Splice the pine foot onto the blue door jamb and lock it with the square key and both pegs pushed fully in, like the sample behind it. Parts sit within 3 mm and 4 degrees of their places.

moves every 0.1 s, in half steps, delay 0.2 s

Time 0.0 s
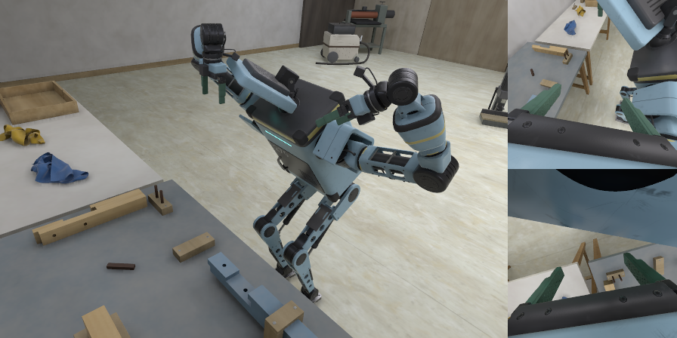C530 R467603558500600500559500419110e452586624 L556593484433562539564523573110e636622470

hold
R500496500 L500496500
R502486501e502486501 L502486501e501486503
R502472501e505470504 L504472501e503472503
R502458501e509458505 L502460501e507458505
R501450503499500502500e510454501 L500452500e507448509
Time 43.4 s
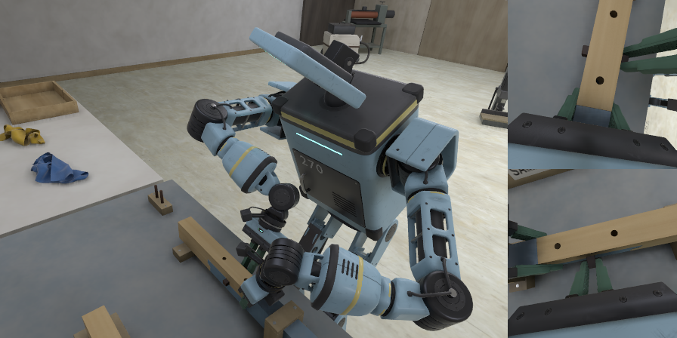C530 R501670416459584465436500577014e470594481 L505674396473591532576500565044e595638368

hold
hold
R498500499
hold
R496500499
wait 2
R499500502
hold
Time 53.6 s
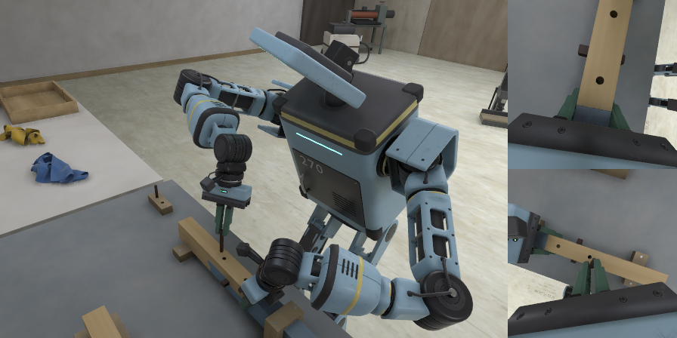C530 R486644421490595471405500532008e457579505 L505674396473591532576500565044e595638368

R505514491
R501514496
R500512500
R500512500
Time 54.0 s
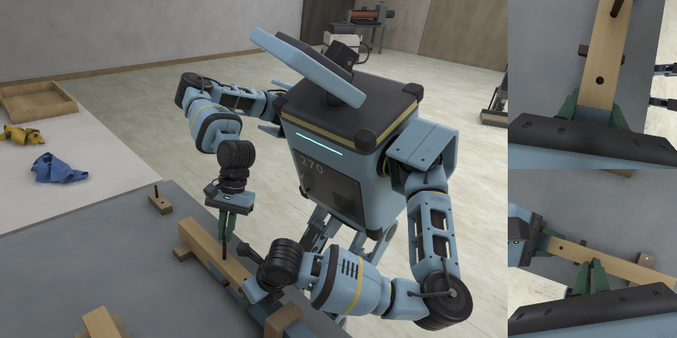C530 R488647418490595471405500533008e458581502 L505674396473591532576500565044e595638368

hold
hold
hold
R500510500
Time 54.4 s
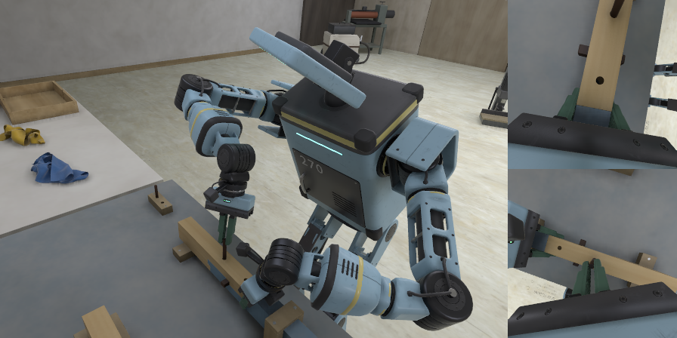C530 R488649418490595471405500533008e458582501 L505674396473591532576500565044e595638368

R500522500
R500530500
R500532500e500510494
R500532500
R500530500
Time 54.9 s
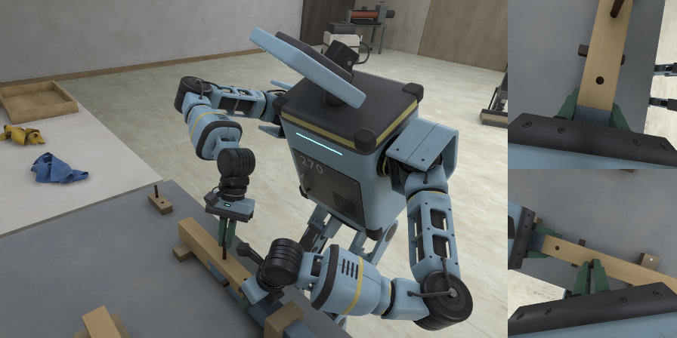C530 R488653418490595471405500533008e458584501 L505674396473591532576500565044e595638368

R500526500
R500520500
R500516500
R500512500
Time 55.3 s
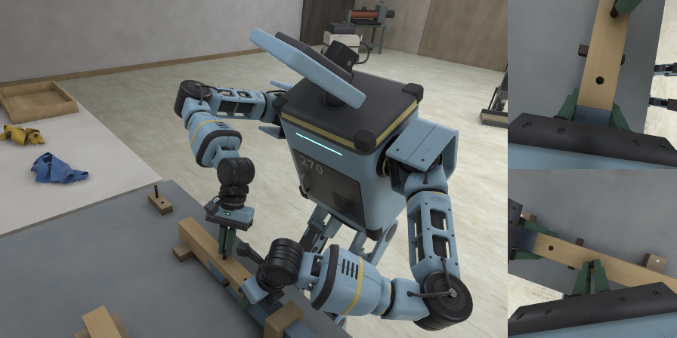C530 R488659419490595471405500533008e458587500 L505674396473591532576500565044e595638368

R500508500
hold
hold
R500504500502498501520 L498500499500500500526
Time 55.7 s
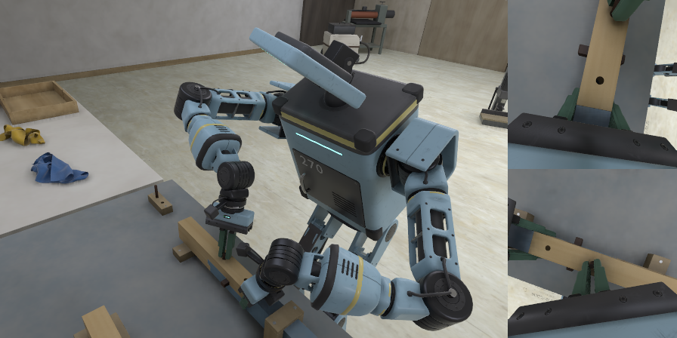C530 R488661419490595471406500533008e458588499 L505674396473591532576500565044e595638368

hold
R500504500
hold
R500492500 L500492500
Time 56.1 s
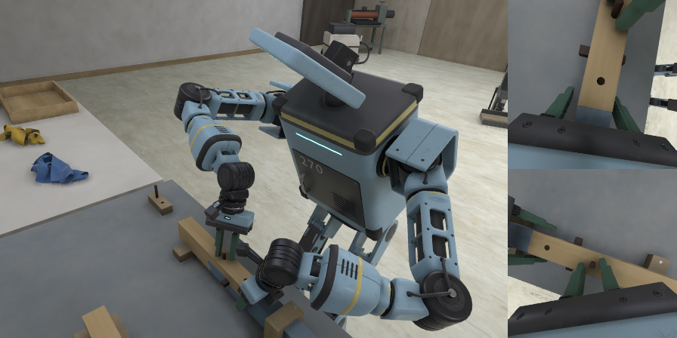C530 R488662419490595471405499532028e458588499 L505674396472591532576500565070e595638368

R500478500 L500476500
R493464508500502500500 L503452497500498500500
R481462525500506500500 L511426493500496500500
R464470547500510500500 L522410486500492500500
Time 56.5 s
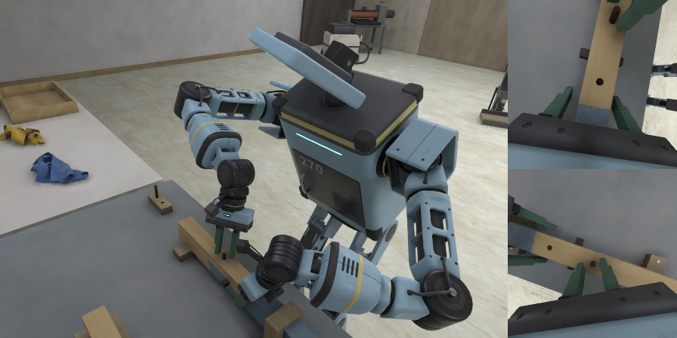C530 R488658419490595471405499532028e458587499 L505671396472591532576500565070e594637368

R449488567500512500500e472484573 L533406480500486500500e512476491
R438502580501514498500e470492585 L545410474500482500500e540458482
R437504584500516500500 L552414467500480500500
R438506584500516500500 L560432462501476498500
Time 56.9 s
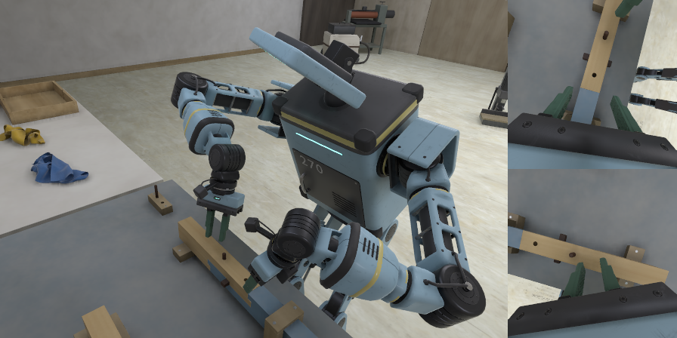C530 R479654430487595472408499539028e454583510 L510652393470590530571500571070e597631365

R437506584500516500500 L570462459501472498500
R435506583500516500500e488506593 L567486460500474500500
R437504584502516501500e495502594 L550498471500480500500
R437504584502516501500 L528502482501488498500
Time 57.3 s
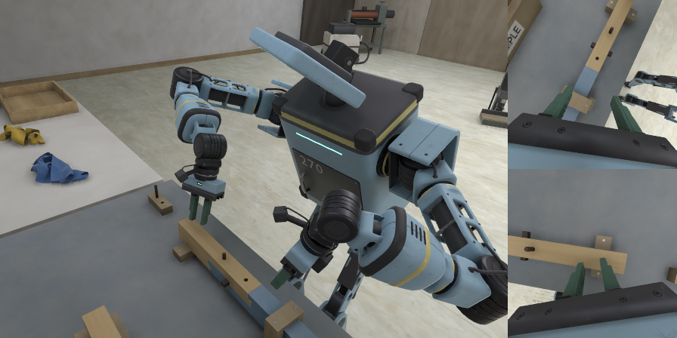C530 R463655450484595473414500551028e448584535 L526640384464591523555501584070e615621362

R436506586502516501500 L511502493
R436506586500516500500
R436506586500516500500e516518588 L500500500500500500500
R437506584502516501500
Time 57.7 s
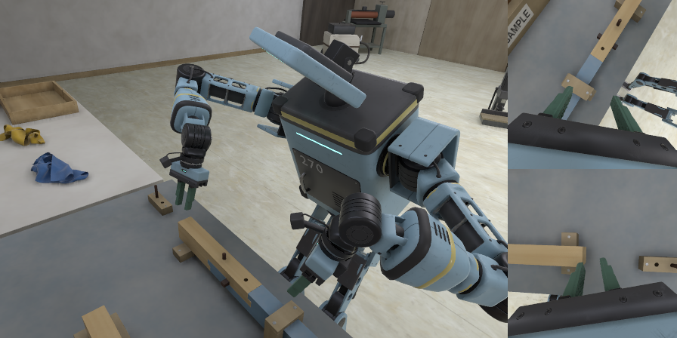C530 R451656466481595475420500560028e448586551 L529640382464591521550500587070e620621362

R437504582502516501500
R437506584500518500500
R436506586500518500500
R439506582502516501500
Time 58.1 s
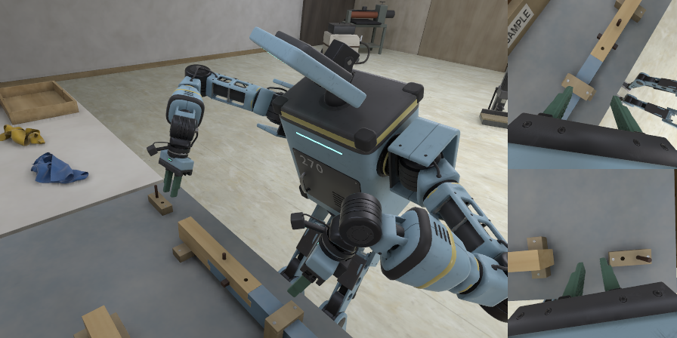C530 R437657484479595478428500569028e451591570 L530640382464591521550500587070e620620362

R443504577502514501500
R452504564500512500500
R467504546500508500500
R481502525
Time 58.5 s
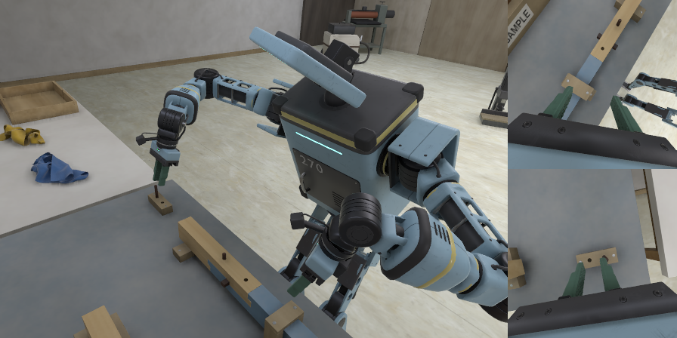C530 R424658501476595480436500577028e458598584 L529640382464591521550500587070e620620362

R493500508502502501500
hold
hold
R500500500
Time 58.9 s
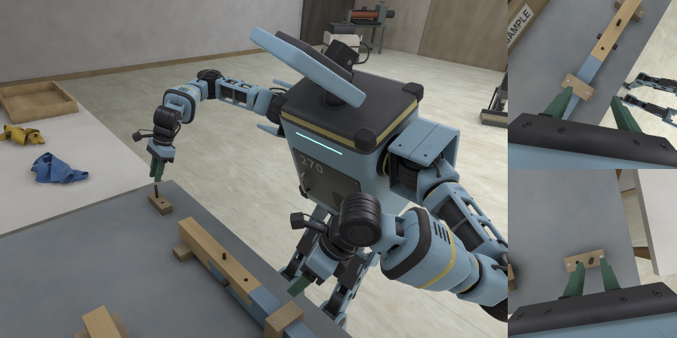C530 R421658505476595481438500579028e460600588 L529640382464591521550500587070e620620362

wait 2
R501510496498500499500
R502520494496500499500e497498497
R503528497e495500496
R501530496e497500497
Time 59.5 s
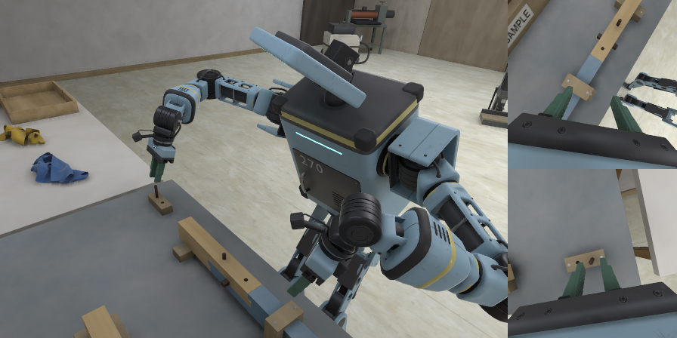C530 R421659505476595481438500579028e460600588 L529640382464591521550500587070e620620362

R503530499
R500522500
hold
R500504500
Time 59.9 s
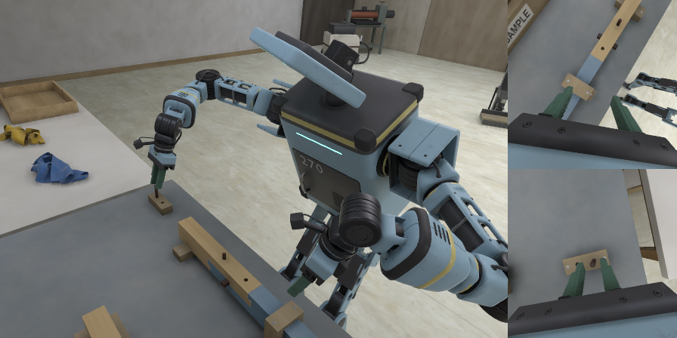C530 R421665504476595480438501579028e459600587 L529640382464591521550500587070e620620362

hold
hold
R500500500500500500472
hold
hold
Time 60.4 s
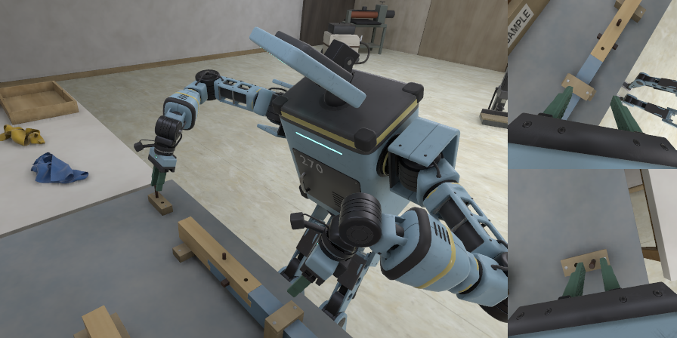C530 R421667504476595480438501579028e459600587 L529640382464591521550500587070e620620362

hold
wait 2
R500492500
R500480500
R501466498
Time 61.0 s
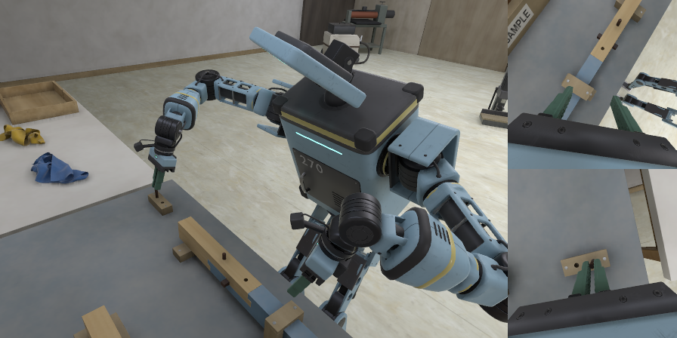C530 R421667504476595480438501579008e459600587 L529640382464591521550500587070e620620362

R503456497
R508444488500498500500
R518430474500494500500
R527420461500492500500
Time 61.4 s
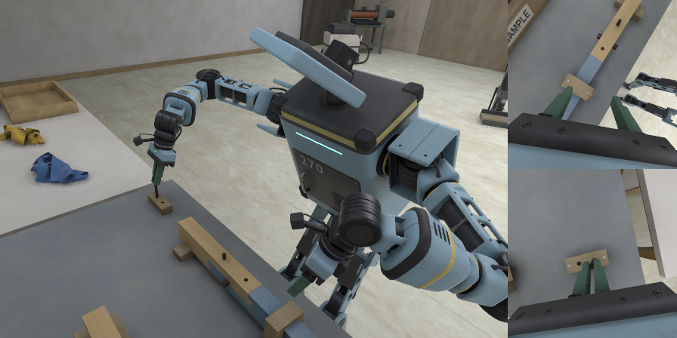C530 R422659504476595480438501578008e460598587 L529640382464591521550500587070e620620362

R534418453500490500500e487460470
R541428443500488500500e484454461
R552448431500486500500e481454451
R560470421501484498500
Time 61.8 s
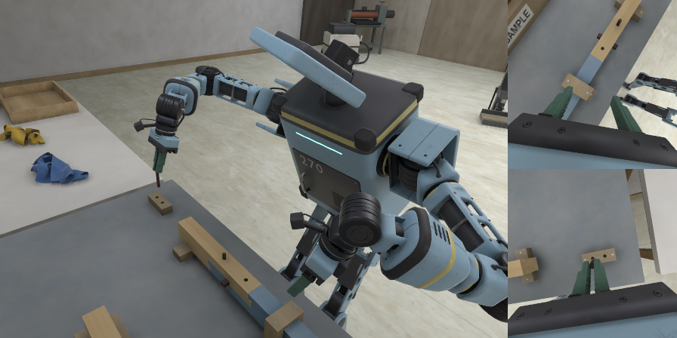C530 R427644497477595478434501575008e458593584 L529640382464591521550500587070e620620362

R563486416500482500500
R564500414500482500500
R567502413498484499500
R567500413498484499500e486470412
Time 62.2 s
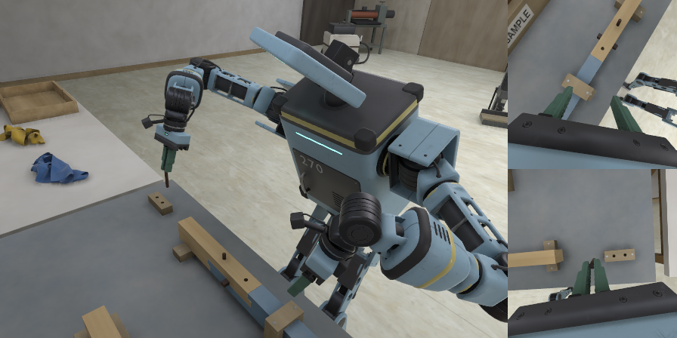C530 R440636481479595477426500567008e453585571 L529640382464591521550500587070e620620362

R567500413500484500500e491466410
R564498414500484500500e497470408
R564498414498484499500e500478409
R566500415498482499500e505484408
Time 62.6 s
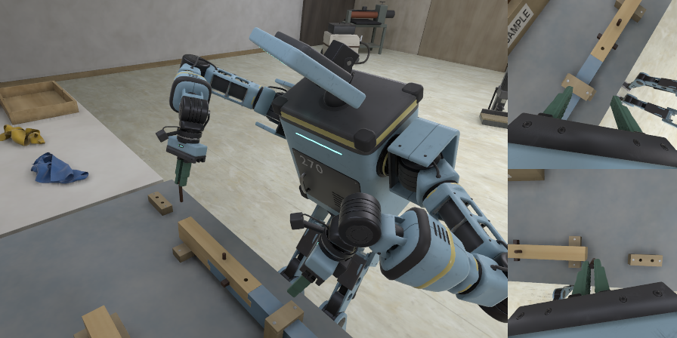C530 R454637463482595475418500557008e450578552 L529640382464591521550500587070e620621362

R566500415500482500500e510486406
R566500415500484500500e515492403
R566500415500484500500e520492407
R566500415498484499500e526494409
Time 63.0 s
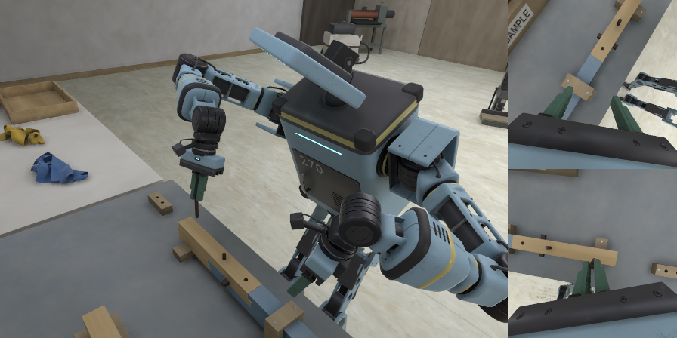C530 R468637444486595473411500546008e451574532 L529640382464591521550500587070e620621362

R564500414498484499500
R564502414500484500500
R566500415500482500500
R562510420500484500500
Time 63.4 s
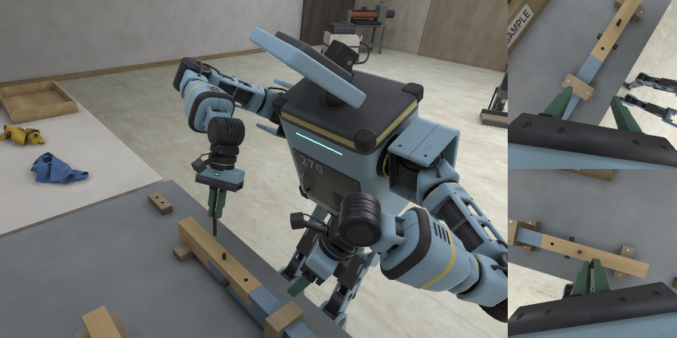C530 R483637426489595471407500536008e457573511 L529640382464591521550500587070e620621362

R555526428498484499500
R543534443497486501500
R530530464497490501500
R516518480500494500500
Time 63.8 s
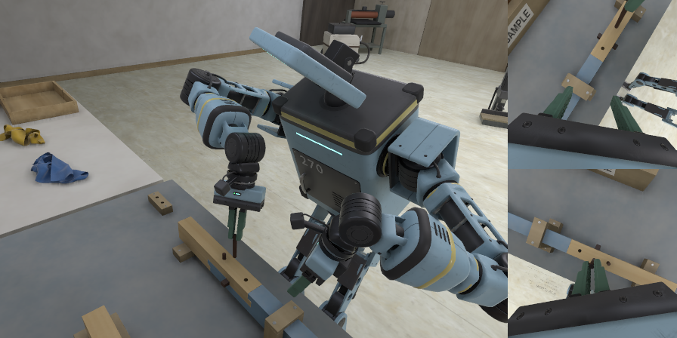C530 R496639409493595471403500524008e465577493 L530640382464591521550500587070e620621362

hold
R500502500
hold
hold
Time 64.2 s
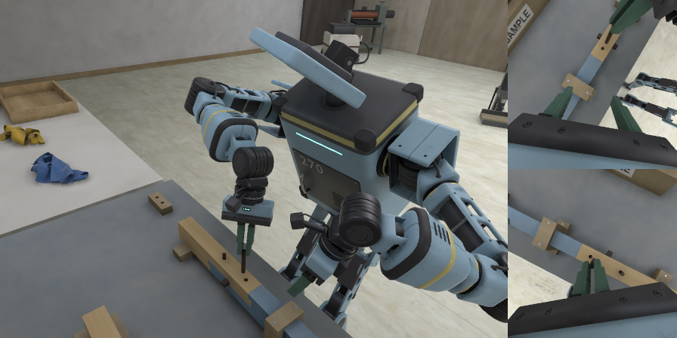C530 R500643404494595470402500519008e469580488 L529640382464591521550500587070e620621362

hold
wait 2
R504504495498500499500
R508510488
R510514489e510500489
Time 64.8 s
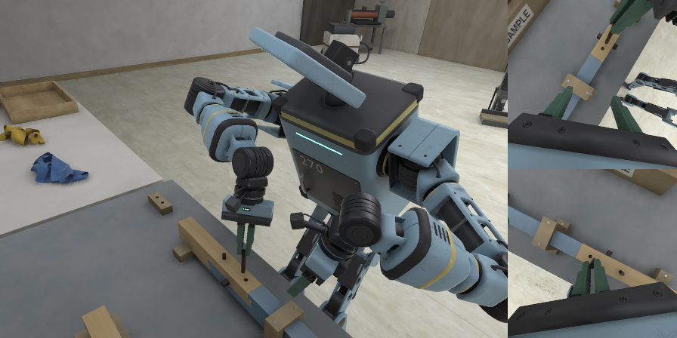C530 R500644404494595470402500519008e468580488 L529640382464591521550500587070e620621362

R508512490499498502500
R504510495
R501512498
R500512500
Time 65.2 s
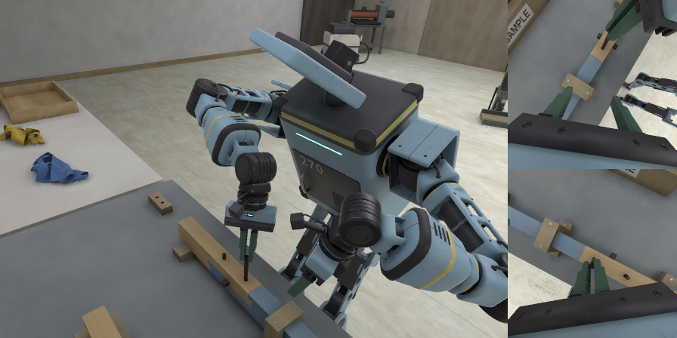C530 R502646401494595469402500518008e470580486 L530640381464591521550500587070e620621362

R500510500
R500506500
hold
R500500500
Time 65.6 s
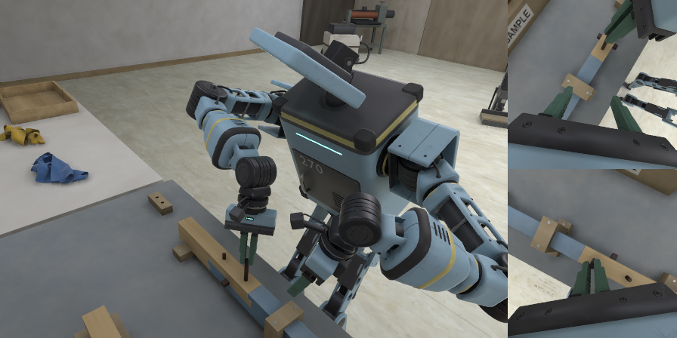C530 R502649401494595469402500518008e470582485 L529640382464591521550500587070e620621362

hold
R500502500
R500510500
R500522500
R500528500
R500532500
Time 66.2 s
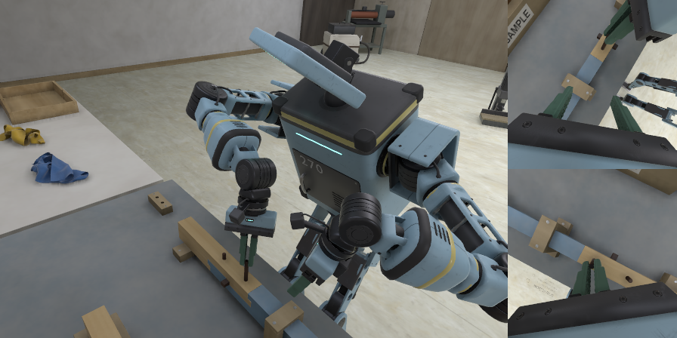C530 R502650401494595469402500518008e470582485 L529640382464591521550500587070e620621362

R500532500
R500530500
R502524501
R500520500
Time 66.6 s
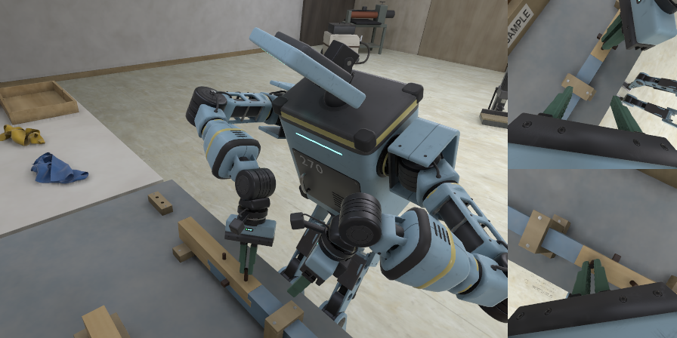C530 R502657401494595469402500518008e470586484 L529640382464591521550500587070e620621362

R500514500
R500512500
hold
hold
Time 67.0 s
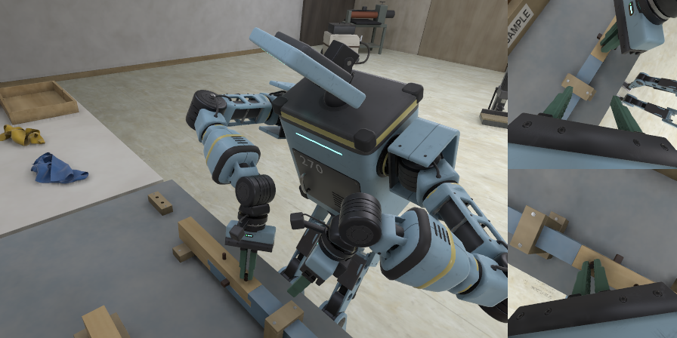C530 R502661401494595469402500518008e470588483 L529640382464591521550500587070e620621362

R500506500501500498520
hold
hold
hold
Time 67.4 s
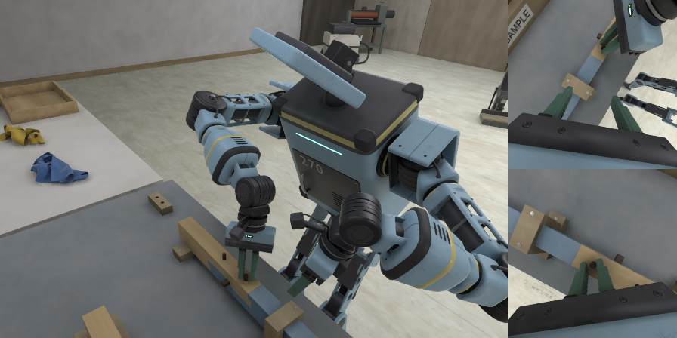C530 R502662401495595469402500518024e470588483 L529640382464591521550500587070e620621362

R500490500
R500472500
R497450509
R493428525
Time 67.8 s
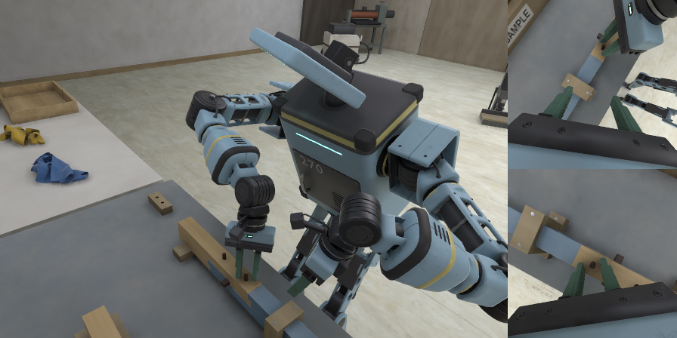C530 R502660401495595469402500518028e470588483 L529640382464591521550500587070e620621362

R488414540
R484414552e478444556
R485430550
R489450537
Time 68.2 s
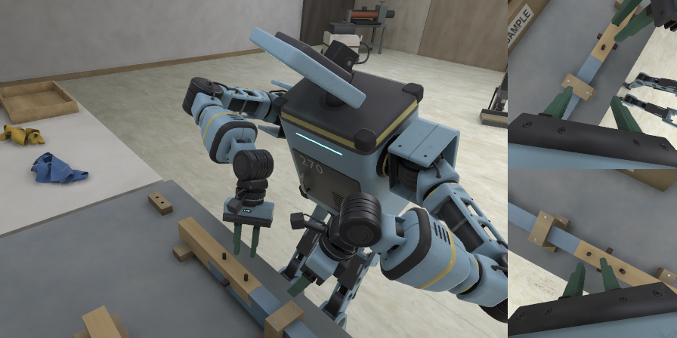C530 R500644408495595469402500518028e467581489 L529640382464591521550500587070e620621362

R495472521
hold
hold
hold
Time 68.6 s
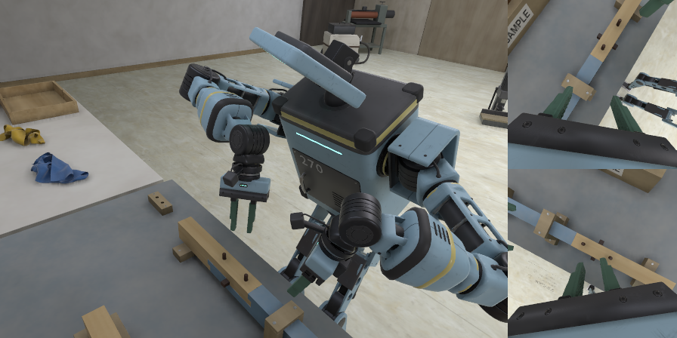C530 R498635415495595469402500518028e464573498 L529640382464591521550500587070e620621362

hold
hold
hold
hold
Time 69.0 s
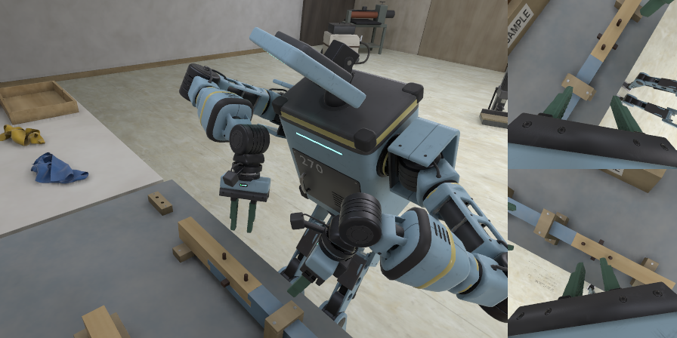C530 R498635414495595469402500518028e464573498 L529640382464591521550500587070e620621362

hold
hold
hold
hold
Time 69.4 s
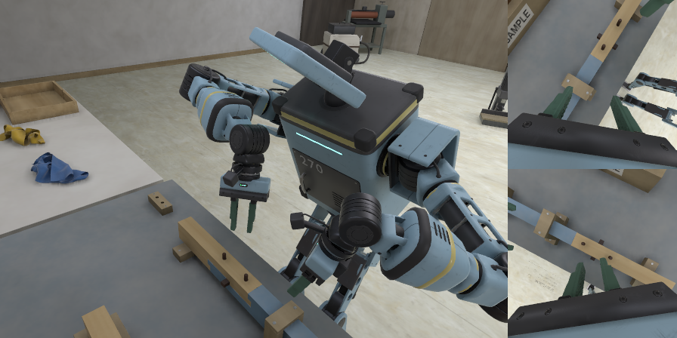C530 R498635414495595469402500518028e464573498 L529640382464591521550500587070e620621362

done
